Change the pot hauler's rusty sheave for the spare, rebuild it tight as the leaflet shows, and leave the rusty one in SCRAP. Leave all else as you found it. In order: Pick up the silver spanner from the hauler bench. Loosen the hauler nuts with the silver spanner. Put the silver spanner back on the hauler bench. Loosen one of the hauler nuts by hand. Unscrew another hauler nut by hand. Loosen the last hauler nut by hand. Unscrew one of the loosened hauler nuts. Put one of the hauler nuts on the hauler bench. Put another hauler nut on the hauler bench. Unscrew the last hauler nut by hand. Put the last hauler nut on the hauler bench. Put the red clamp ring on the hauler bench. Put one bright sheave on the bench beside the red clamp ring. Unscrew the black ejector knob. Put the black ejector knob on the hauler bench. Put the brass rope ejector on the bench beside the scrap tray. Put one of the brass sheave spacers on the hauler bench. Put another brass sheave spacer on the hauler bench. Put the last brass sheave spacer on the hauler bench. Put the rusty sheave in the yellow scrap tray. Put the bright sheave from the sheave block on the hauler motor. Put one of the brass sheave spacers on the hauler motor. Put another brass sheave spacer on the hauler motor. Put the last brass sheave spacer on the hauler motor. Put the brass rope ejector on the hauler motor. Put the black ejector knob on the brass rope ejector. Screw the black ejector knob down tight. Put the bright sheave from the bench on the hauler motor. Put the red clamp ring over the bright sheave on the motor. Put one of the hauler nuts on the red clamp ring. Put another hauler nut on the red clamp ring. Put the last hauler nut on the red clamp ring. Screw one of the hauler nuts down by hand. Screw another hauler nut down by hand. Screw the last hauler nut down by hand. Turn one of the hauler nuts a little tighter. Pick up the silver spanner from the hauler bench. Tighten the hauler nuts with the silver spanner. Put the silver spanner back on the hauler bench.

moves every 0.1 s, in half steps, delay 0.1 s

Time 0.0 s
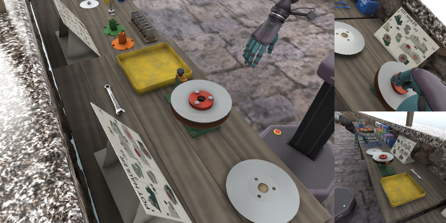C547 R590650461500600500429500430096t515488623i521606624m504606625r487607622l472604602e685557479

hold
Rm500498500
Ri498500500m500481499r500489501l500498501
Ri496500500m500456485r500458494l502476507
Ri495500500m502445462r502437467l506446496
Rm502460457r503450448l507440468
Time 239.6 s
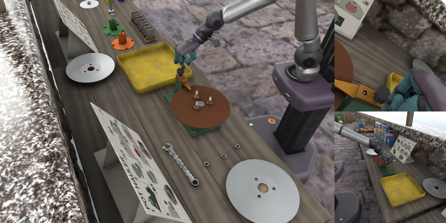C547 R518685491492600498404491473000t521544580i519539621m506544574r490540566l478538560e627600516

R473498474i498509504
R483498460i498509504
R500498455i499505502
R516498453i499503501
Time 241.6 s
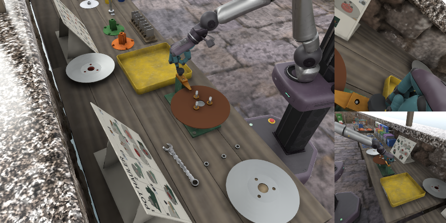C547 R513685488492600498404491473000t521544580i517549625m506544574r490540566l478538560e623602514

R530498460
R538500473
R543500493
R542500511
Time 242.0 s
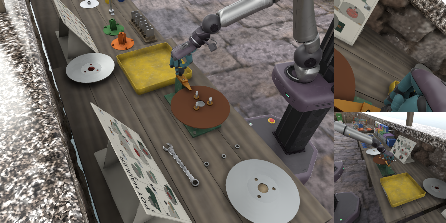C547 R515685481491600497404491473000t521544580i516554626m506544574r490540566l478538560e625601511

R534500531i500494498
R522500545i501493498
R504500556i500494498
R491498556i500498499
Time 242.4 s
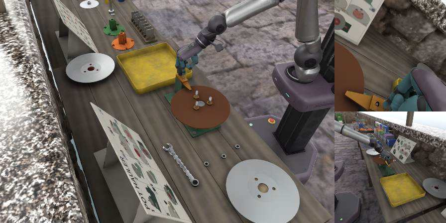C547 R521685483492600497404491472000t521544580i518543623m506544574r490540566l478538560e630599513

R486498539
Ri499504502
R497500509i498507503
Ri498508503
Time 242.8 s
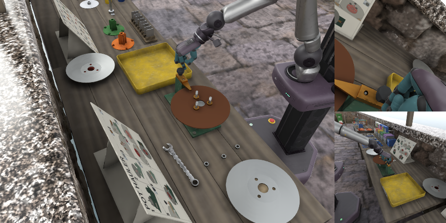C547 R520685489492600498404491473000t521544580i519540622m506544574r490540566l478538560e629599515

hold
hold
hold
R489498504
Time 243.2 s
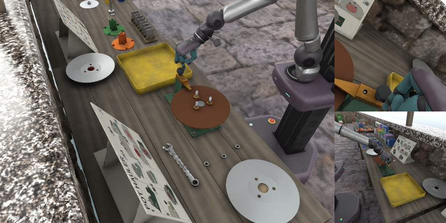C547 R520685490492600498404491473000t521544580i518543623m506544574r490540566l478538560e629599515

R477498506i498506502
R465498500
R463498488i498508502
R471500473i498509503
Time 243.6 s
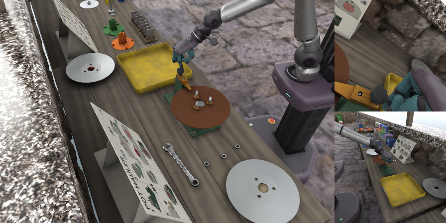C547 R517685491492600498404491473000t521544580i518544623m506544574r490540566l478538560e627600515

R483498460i498509503
R498498452i498509502
R512498453i498504501
R526498461i499502500
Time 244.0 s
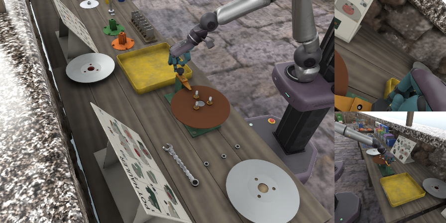C547 R513685486492600498404491473000t521544580i516554626m506544574r490540566l478538560e624602513

R536498473i499501500
R541498493i500496499
R540498507i500494499
R535500524i501492498
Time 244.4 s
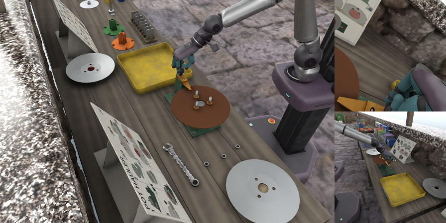C547 R518685481491600497404491473000t521544580i515559627m506544574r490540566l478538560e628600511

R524500543i501489497
R508500556i501487497
R491500564i501488496
R472498564
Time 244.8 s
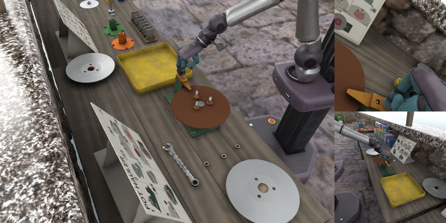C547 R522685483492600497405491471000t521544580i518544623m506544574r490540566l478538560e630599512

R463496535i500499500
R463500508i499500500
R466498492
R474498478i499503501
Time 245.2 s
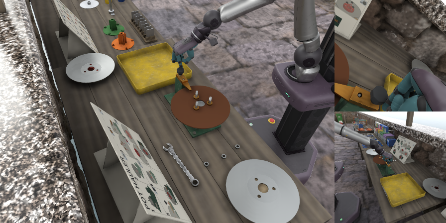C547 R515685490492600498404491473000t521544580i518543623m506544574r490540566l478538560e626601515

R484498464i499503501
R498498456i499502501
R514500451i499502501
R530500460
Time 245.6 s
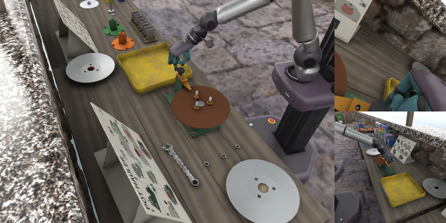C547 R513684485491600498404491473000t521544580i516552626m506544574r490540566l478538560e624601512

R538500475
R542500495i500495498
R541500511i500494498
R531500529
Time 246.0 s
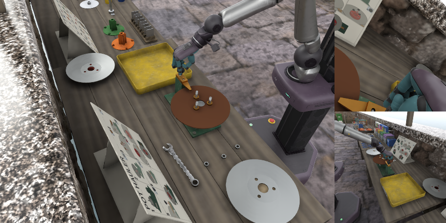C547 R518684480491600497404491472000t521544580i517548624m506544574r490540566l478538560e627600510

R521498541i500499500
R504498548i499500500
R490500548i499501500
R478500538i499503501
